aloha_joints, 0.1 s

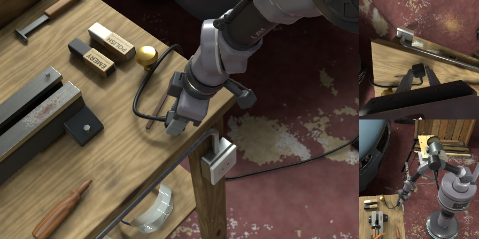R joints 91 55 95 45 16 -85, 63 -581 900, 17 -35 -92, 84 54 -4, 39. Torso joints 231. Camera 383 -160 1718, -33 -43 -84, -69 72 -9
[1.596, 0.965, 1.661, 0.791, 0.281, -1.485, 0.35, 0.231]

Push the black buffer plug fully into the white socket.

[1.596, 0.966, 1.660, 0.789, 0.282, -1.484, 0.06, 0.231]
